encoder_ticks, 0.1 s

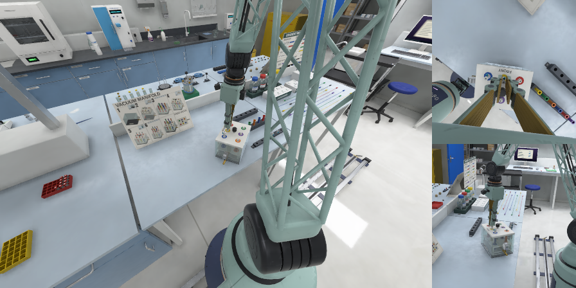R joints 25 20 128 4 31 117, 538 -226 206, 3 3 -100, 56 -83 -1, 11. Torso joints 159. Base. Head -33 48. Camera 47 168 727, 57 -36 -74, -54 -84 0
2337,2277,3507,2099,2399,3374,11,159,0,0,2048,1678,2592

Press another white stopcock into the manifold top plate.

2337,2283,3513,2099,2384,3373,0,159,0,0,2048,1678,2592
